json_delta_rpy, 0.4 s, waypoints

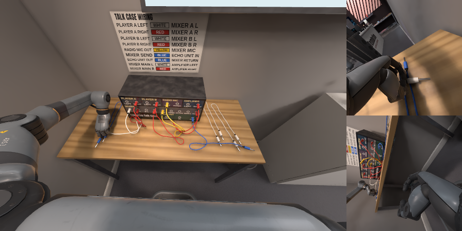R 87 -146 736, 21 96 20, 87 -9 -49, 13, tips 17 26 108, 26 67 109, 6 44 75, -13 41 67. L 469 435 811, 1 11 -99, 99 10 2, 0, tips 18 -39 105, 24 -49 106, 6 -44 71, -13 -40 62. Base. Head 2 52. Camera 125 3 1440, 61 2 -79, 3 -100 0

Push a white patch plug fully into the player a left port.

{"right": {"position": {"x": 0.0, "y": 0.3, "z": 1.0}, "grip": 0.14, "thumb": {"thumb_x": 0.3, "thumb_y": -0.7, "thumb_z": 0.5}, "index": {"index_x": 0.3, "index_y": 0.8, "index_z": 0.3}, "middle": {"middle_x": 0.0, "middle_y": 0.0, "middle_z": 0.1}, "ring": {"ring_x": -0.2, "ring_y": 0.0, "ring_z": -0.6}}, "left": {"position": {"x": 0.3, "y": -0.1, "z": 0.6}, "grip": 0.01, "thumb": {"thumb_x": -0.5, "thumb_y": -3.1, "thumb_z": 2.7}, "index": {"index_x": 0.0, "index_y": -1.0, "index_z": 3.0}, "middle": {"middle_x": 0.0, "middle_y": 0.0, "middle_z": 4.0}, "ring": {"ring_x": 0.0, "ring_y": 0.0, "ring_z": 4.0}}, "base": {"forward": 0.2, "left": 0.0, "turn_left": -0.1}, "head": {"pan": -0.1, "tilt": 0.0}}
